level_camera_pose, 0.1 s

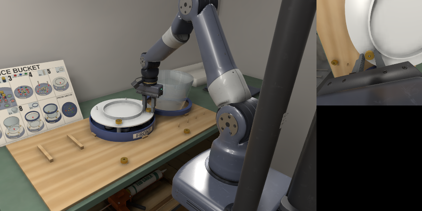R -20 485 1000, 1 100 0, -89 1 45, 30. Base. Camera 583, 2 42 91, 100 -4 0
R495621500501600500411501545030 B500500500

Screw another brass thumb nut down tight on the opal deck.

R495621500501600500400501501030
